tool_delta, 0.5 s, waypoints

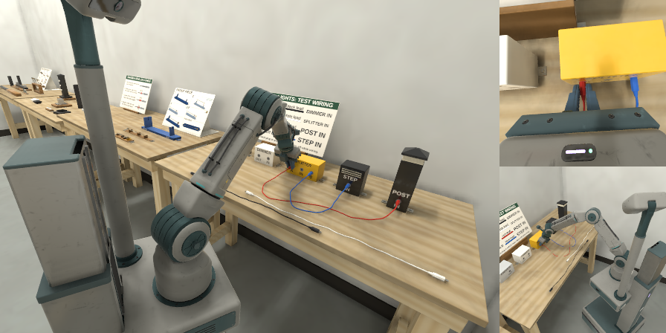R 220 469 1074, 32 86 39, 79 -1 -61, 12. Base. Camera 519, 2 41 91, 100 -5 0

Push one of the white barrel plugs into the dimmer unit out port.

R499500498500499500520
